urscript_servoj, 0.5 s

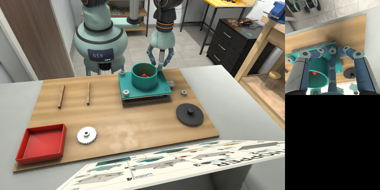R joints -34 22 108 -6 43 -10, 375 265 91, 0 1 -100, 66 75 1, 32, tips 0 -24 147, 21 12 147, -21 12 147. Torso joints 273. Base. Camera 915 94 470, -69 14 -71, 15 99 5
servoj([-0.5999, 0.3870, 1.8811, -0.1087, 0.7521, -0.1768])
rq_move(198)
set_thumb([0.000, -0.024, 0.147])
set_index([0.021, 0.012, 0.147])
set_middle([-0.021, 0.012, 0.147])
set_torso([0.273])
set_base([0.000, 0.000, 0.0000])

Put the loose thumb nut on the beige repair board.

servoj([-0.5974, 0.4132, 1.8904, -0.1125, 0.7166, -0.1750])
rq_move(197)
set_thumb([0.000, -0.024, 0.146])
